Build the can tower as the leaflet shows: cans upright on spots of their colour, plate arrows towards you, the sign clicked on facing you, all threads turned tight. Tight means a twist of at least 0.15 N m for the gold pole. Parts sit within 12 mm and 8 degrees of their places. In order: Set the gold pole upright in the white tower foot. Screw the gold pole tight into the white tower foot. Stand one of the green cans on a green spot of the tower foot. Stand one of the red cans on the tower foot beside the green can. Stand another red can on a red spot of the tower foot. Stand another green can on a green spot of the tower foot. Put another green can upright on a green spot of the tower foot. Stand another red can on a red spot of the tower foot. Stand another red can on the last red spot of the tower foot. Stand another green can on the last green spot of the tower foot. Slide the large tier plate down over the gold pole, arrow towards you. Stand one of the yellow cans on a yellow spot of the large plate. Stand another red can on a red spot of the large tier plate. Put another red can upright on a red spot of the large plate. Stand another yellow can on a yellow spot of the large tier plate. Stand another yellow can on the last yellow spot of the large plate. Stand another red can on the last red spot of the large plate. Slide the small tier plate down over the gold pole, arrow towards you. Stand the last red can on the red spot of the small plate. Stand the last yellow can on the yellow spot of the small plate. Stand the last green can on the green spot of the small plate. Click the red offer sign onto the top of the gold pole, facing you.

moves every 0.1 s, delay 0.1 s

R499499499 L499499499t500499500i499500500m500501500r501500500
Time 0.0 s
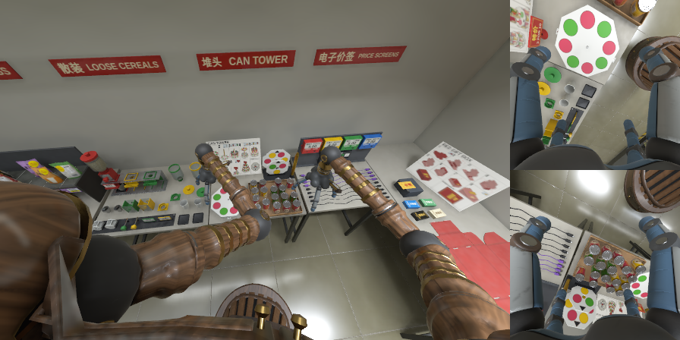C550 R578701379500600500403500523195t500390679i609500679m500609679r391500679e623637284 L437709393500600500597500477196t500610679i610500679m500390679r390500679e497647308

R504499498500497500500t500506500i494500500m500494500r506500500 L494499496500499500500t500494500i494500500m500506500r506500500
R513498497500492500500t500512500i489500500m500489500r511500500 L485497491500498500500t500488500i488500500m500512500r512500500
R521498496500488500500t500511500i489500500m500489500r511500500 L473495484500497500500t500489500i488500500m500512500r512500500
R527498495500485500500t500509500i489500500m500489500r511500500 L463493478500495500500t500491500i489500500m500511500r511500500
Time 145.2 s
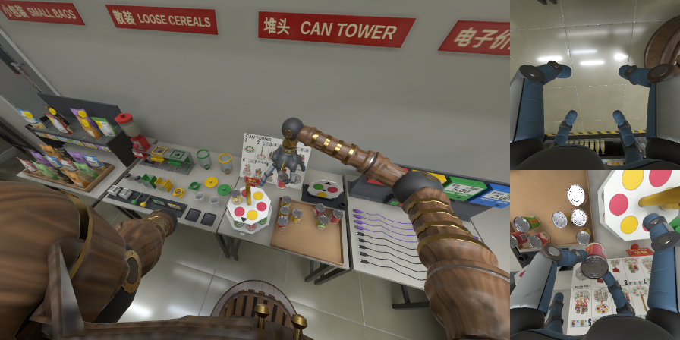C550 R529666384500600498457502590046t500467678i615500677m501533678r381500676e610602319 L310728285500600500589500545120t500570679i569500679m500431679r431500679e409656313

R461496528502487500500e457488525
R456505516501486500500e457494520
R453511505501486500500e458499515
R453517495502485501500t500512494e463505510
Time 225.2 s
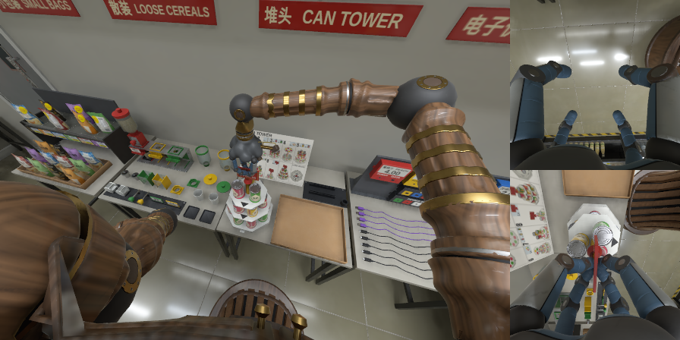C550 R489639365501600498415500447005t500488677i512502677m501512677r488498676e586548333 L310727285500600500589500545120t500570679i569500679m500431679r431500679e410656314

R502517498i458498463m499460465r541502465e498509502
R502518499e499511502
R502519499e498511502
hold
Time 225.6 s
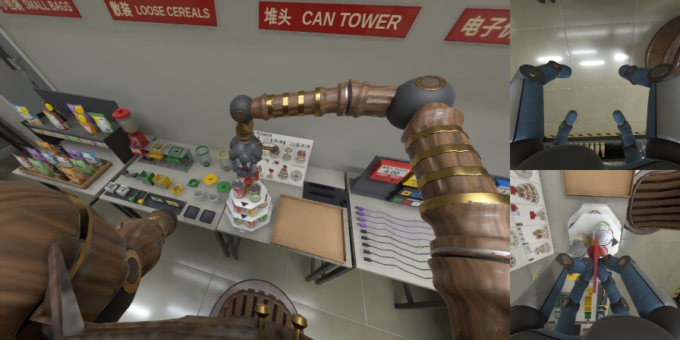C549 R489640366501600498415500447004t500488676i511503677m501512676r489498676e585548335 L310727285500600500589500545120t500570679i569500679m500431679r431500679e410656315

R503519498499500500500
hold
hold
R502511498
R502503498
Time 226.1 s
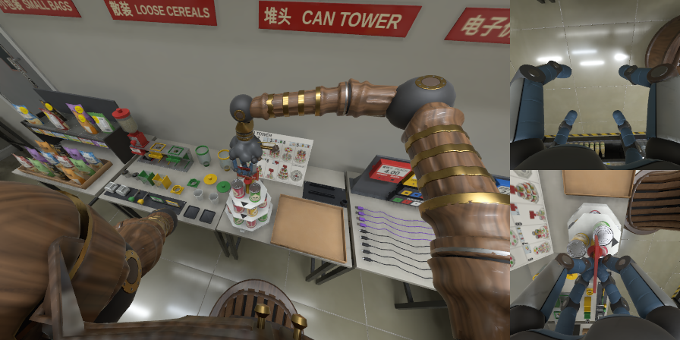C549 R489639366501600498415500447004t500489676i511503677m501512676r489498676e585548335 L310727286500600500589500545120t500570679i569500679m500431679r431500679e410656315

R502500498
R502497498
hold
hold
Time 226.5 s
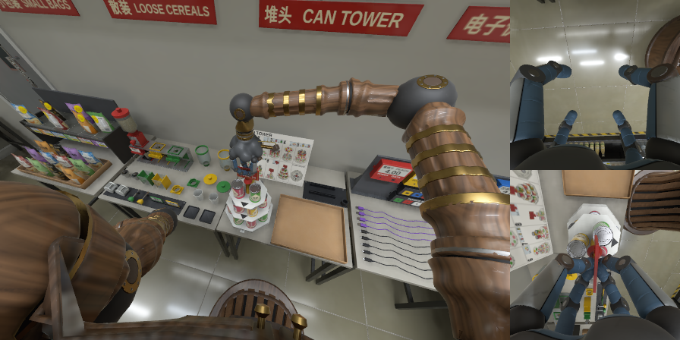C550 R489639364501600497415499447005t500488676i512503677m501513676r489498676e586547333 L310726285500600500589500545120t500570679i569500679m500431679r431500679e410656314

hold
hold
Rt500515490i476498484m499477485r523501485
Rt500499500i499500500m500499500r501500500
Ri501500500m500501500r499500500
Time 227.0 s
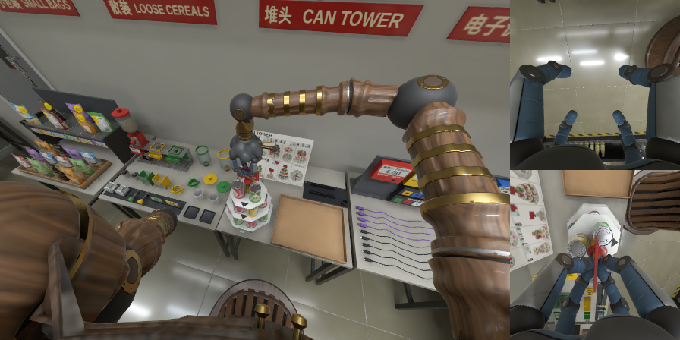C550 R489639364501600497415499447007t500487677i513503678m501514677r488498677e586547333 L310726284500600500589500545120t500570679i569500679m500431679r431500679e410656314

Rt500499499i501500499m500501499r499500499
Rt500499499i501500499m500501499r499501499
R501497498t500498499i501499499m500501499r498501499
R501489498t500490501i511498500m499509500r490501501e498492499
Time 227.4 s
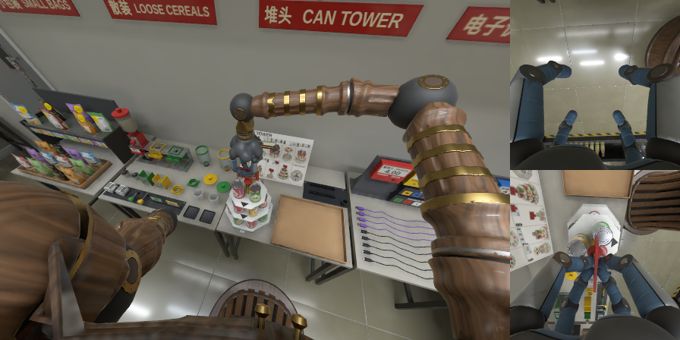C550 R489638364501600497415499447012t500485677i515504678m501516677r486498677e586547333 L310726284500600500589500545120t500570679i569500679m500431679r431500679e410656314

R501479498t500481501i519497500m499518500r481502501
R503471497t500480502i522497501m499521502r478502502
R506469495t500485501i517498501m499517501r482501501
R517476489m500509501r490500501e514487493
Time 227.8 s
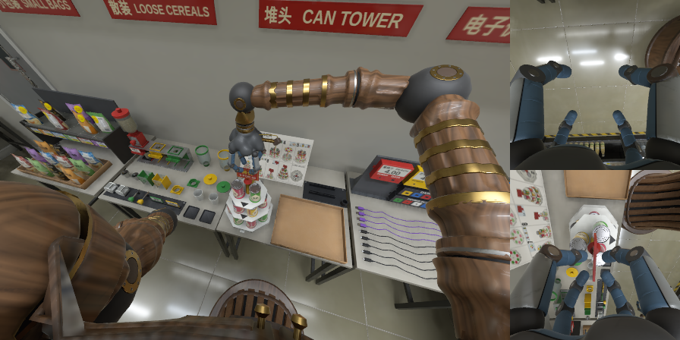C550 R490629364501600498415499447049t500465678i533500678m500534678r467500678e587543332 L310727284500600500589500545120t500570679i569500679m500431679r431500679e410656314

R527486483i504500501e525487489
R538494476m500501501e534492486
R544498472e541494482
R547500470e543495479
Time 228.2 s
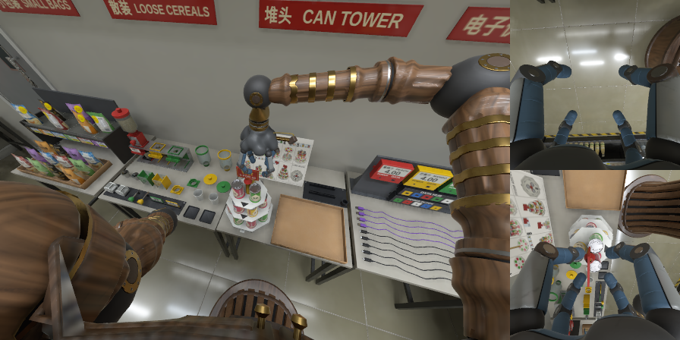C550 R505623354501600498415500447059t500461678i540500679m500540679r461500679e603536324 L310727285500600500589500545120t500570679i569500679m500431679r431500679e410656314

R547500470e542496477
R547500470e542496474
R546501471e540496472
R544501472e538497471
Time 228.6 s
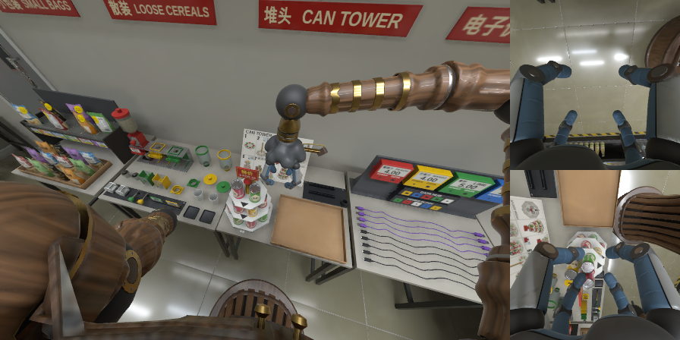C550 R525624342501600498415500447059t500461678i540500679m500540679r461500679e623533312 L310727285500600500589500545120t500570679i569500679m500431679r431500679e409656314

R540500474e533499472
R531500480e525500477
R521500487e515500485
R510500493
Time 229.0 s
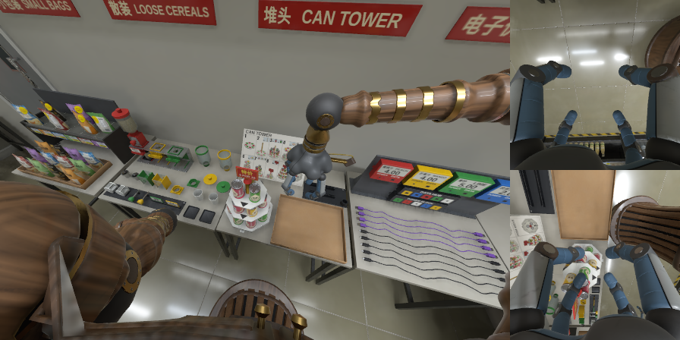C550 R538624334501600498415499447059t500461678i540500679m500540679r461500679e633532303 L310726285500600500589500545120t500570679i569500679m500431679r431500679e409656314

R503500497
hold
hold
hold
